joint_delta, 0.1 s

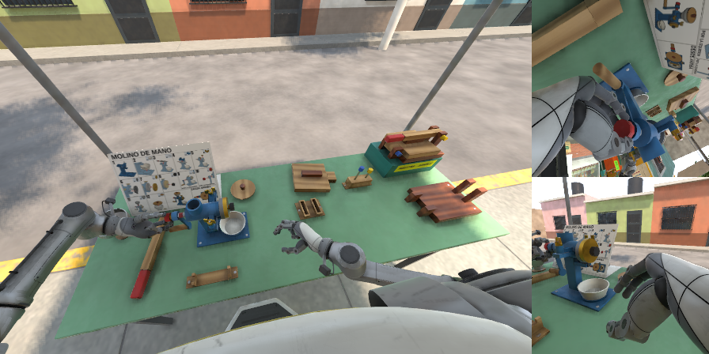R joints -7 56 -53 118 -68 -13 139, 363 -120 122, 17 67 -72, 93 14 34, 46, tips 13 19 134, 26 82 135, 7 82 136, -11 43 71. L joints 12 50 -15 88 119 -80 95, 512 281 168, 0 -97 26, 6 26 96, 25, tips 15 -29 134, 26 -70 135, 7 -71 135, -11 -44 64. Torso joints 824. Base. Head -12 49. Camera 130 -15 760, 64 -13 -75, -20 -98 0

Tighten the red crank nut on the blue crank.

R500500500500500500500501t500500500r500501500 L444449577528456569234485t500488497i499505499m500507497r500499498 B500500500 E500500
